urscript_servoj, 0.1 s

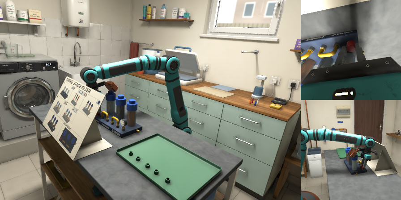R joints -24 14 87 0 91 162, 694 278 924, -20 -8 -98, 65 -76 -7, 27. Base. Camera 528 1410 1378, -13 -94 -31, -99 11 7
servoj([-0.4119, 0.2466, 1.5152, 0.0070, 1.5912, 2.8341])
rq_move(192)
set_base([0.000, 0.000, 0.0000])

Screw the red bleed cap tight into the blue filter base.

servoj([-0.4117, 0.2470, 1.5138, 0.0065, 1.5935, 2.8342])
rq_move(166)
set_base([0.000, 0.000, -0.0003])
